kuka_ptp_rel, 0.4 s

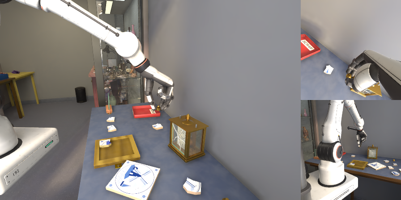R joints -19 13 107 1 27 -17, 636 238 159, -1 0 -100, 92 40 -1, 14, tips 22 49 176, 34 84 178, 9 84 178, -15 61 80, -31 59 73. Torso joints 508. Base. Camera 627 -439 398, -4 95 -30, 100 4 -1

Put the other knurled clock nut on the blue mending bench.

PTP_REL {A1 -4.37, A2 2.43, A3 3.43, A4 -30.18, A5 -4.00, A6 44.17}
GRIP(0.5)
